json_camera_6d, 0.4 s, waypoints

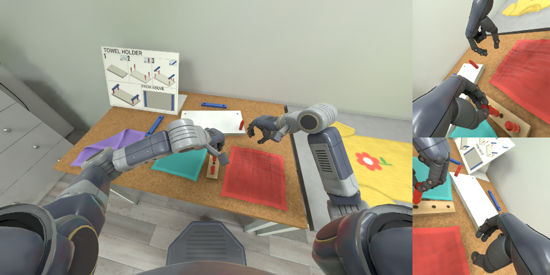R 208 1 577, -2 59 81, -56 -68 48, 27, tips 15 26 124, 24 68 125, 6 68 126, -10 40 66, -21 39 60. L 34 55 538, 3 59 81, -63 64 -44, 3, tips 15 -38 124, 23 -56 125, 7 -55 125, -10 -41 58, -22 -41 52. Base. Head 0 52. Camera 1374, 0 -62 -79
{"right": {"position": [0.208, 0.001, 0.577], "rotation": [-0.830, 0.441, -0.343, -0.558, -0.678, 0.478], "gripper": 0.027, "thumb": [0.015, 0.026, 0.124], "index": [0.024, 0.068, 0.125], "middle": [0.006, 0.068, 0.126], "ring": [-0.010, 0.040, 0.066], "little": [-0.021, 0.039, 0.060]}, "left": {"position": [0.034, 0.055, 0.538], "rotation": [0.775, 0.496, -0.392, -0.632, 0.635, -0.444], "gripper": 0.003, "thumb": [0.015, -0.038, 0.124], "index": [0.023, -0.056, 0.125], "middle": [0.007, -0.055, 0.125], "ring": [-0.010, -0.041, 0.058], "little": [-0.022, -0.041, 0.052]}, "base": [0.000, 0.000, 0.000], "head": [0.001, 0.901]}

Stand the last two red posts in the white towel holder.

{"right": {"position": [0.140, 0.035, 0.554], "rotation": [-0.830, 0.441, -0.343, -0.558, -0.678, 0.478], "gripper": 0.027, "thumb": [0.015, 0.026, 0.124], "index": [0.024, 0.068, 0.125], "middle": [0.006, 0.068, 0.126], "ring": [-0.010, 0.040, 0.065], "little": [-0.021, 0.039, 0.060]}, "left": {"position": [0.009, 0.002, 0.554], "rotation": [0.783, 0.489, -0.384, -0.621, 0.640, -0.451], "gripper": 0.000, "thumb": [0.016, -0.049, 0.120], "index": [0.022, -0.049, 0.123], "middle": [0.006, -0.048, 0.122], "ring": [-0.011, -0.042, 0.057], "little": [-0.022, -0.042, 0.051]}, "base": [0.000, 0.000, 0.000], "head": [0.001, 0.901]}
